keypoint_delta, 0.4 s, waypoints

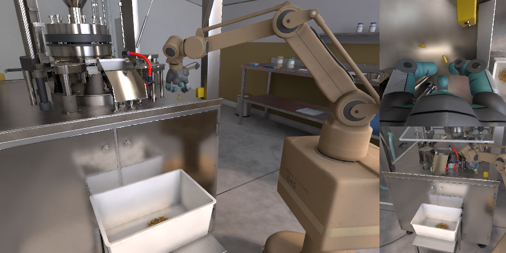R -49 217 1133, 8 87 49, -14 50 -85, 25, tips 0 -22 110, 20 11 110, -20 11 110. Camera 1236, 0 34 94, 100 0 0

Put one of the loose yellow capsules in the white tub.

R499520514501497504500502497t500500500i500500500m500500500
